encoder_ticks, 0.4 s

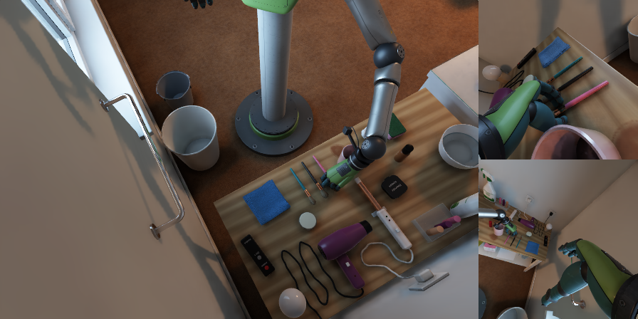R joints 119 23 -65 89 97 -94 35, 462 0 641, 0 0 -100, 78 62 0, 96, tips 15 -12 123, 21 106 124, 4 106 125, -13 107 122, -28 104 102. L joints 23 47 -18 65 79 -59 -53, 557 452 14, -1 -1 -100, -80 60 0, 28, tips 15 -25 124, 24 -68 125, 7 -68 125, -10 -40 66, -21 -39 60. Camera 988 387 1112, -31 -24 -92, -41 90 -10
3398,2305,1311,3060,3148,977,2450,96,15,-12,123,21,106,124,4,106,125,-13,107,122,-28,104,102,2306,2579,1845,2789,2948,1382,1440,28,15,-25,124,24,-68,125,7,-68,125,-10,-40,66,-21,-39,60

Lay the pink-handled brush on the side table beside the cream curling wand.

3398,2304,1311,3059,3148,977,2450,96,15,-12,123,21,106,124,4,106,125,-13,107,122,-28,104,102,2306,2578,1844,2787,2948,1382,1438,16,15,-30,124,24,-61,125,7,-60,125,-9,-40,66,-21,-39,60
